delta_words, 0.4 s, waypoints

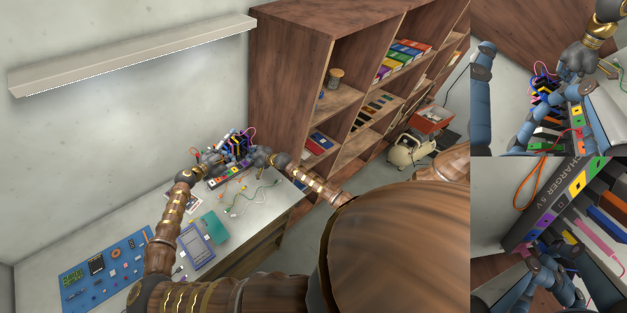R 62 934 862, -49 56 67, -29 -83 48, 0, tips 0 33 117, 10 0 176, 1 -8 152, -10 0 176. L -51 761 713, 56 32 77, 81 0 -59, 2, tips 0 12 163, 119 0 176, 0 -9 160, -117 0 177. Base. Camera 1020, -2 74 67, 100 3 0

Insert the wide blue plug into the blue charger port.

R down 15 near 1 cw 1t500502505i484500490m499487489r518500488 L right 0 close 2t500486487i500500500m500518485r500500500 B500501500
